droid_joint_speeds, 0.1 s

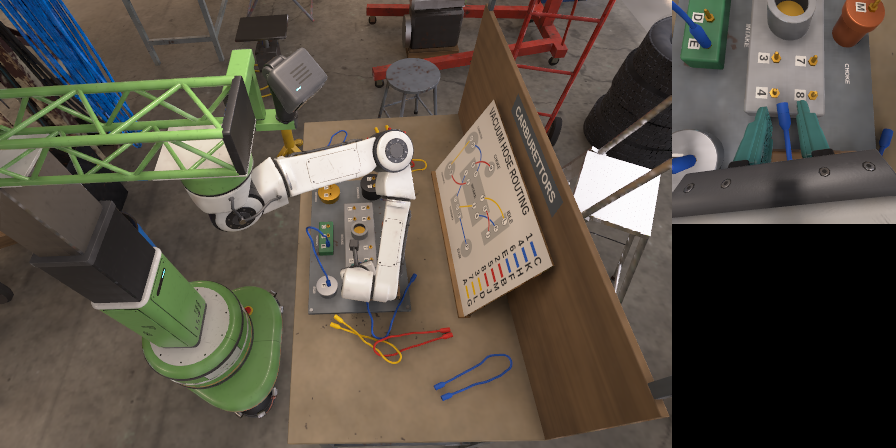R joints -27 89 134 120 -68 -91 -26, 599 37 69, 5 61 -79, 96 18 21, 30. Torso joints 484. Base. Camera 592 -495 1125, -5 55 -84, 100 0 -7

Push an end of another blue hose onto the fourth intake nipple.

[-0.01, -0.02, -0.01, -0.01, 0.01, -0.02, 0.01, 0.68, 0.002, 0.000, 0.000, 0.00]
